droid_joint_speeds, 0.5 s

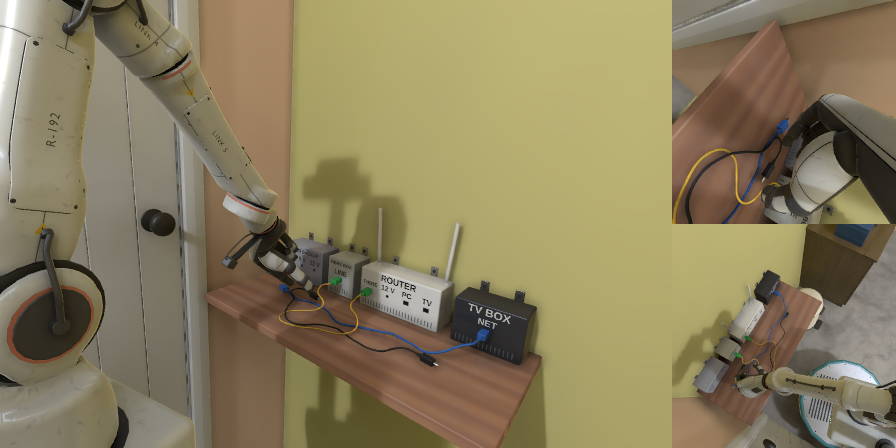R joints -1 6 133 -68 -9 -3, 614 7 873, 51 -46 -73, 46 86 -22, 47, tips 21 20 177, 21 113 178, 9 62 105, -14 57 94, -30 55 85. Torso joints 453. Base. Camera -111 -432 1228, 88 41 -23, 44 -90 5

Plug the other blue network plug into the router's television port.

[-0.02, -0.01, -0.01, 0.17, 0.04, 0.07, 0.78, 0.005, 0.023, -0.043, 0.004, -0.025, -0.043, 0.000, 0.000, 0.000, 0.000, 0.000, 0.000, 0.000, 0.000, 0.000, 0.000, 0.000, 0.000, 0.000]
